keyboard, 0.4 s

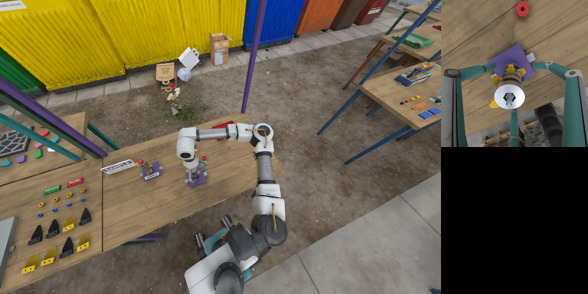R -156 861 335, 0 100 0, 79 0 -61, 87, tips 0 -50 200, 43 25 200, -43 25 200. Camera 953, 0 86 52, 100 0 0

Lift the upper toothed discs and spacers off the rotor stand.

> x1 thumb 0 2 0 middle 1 -1 0
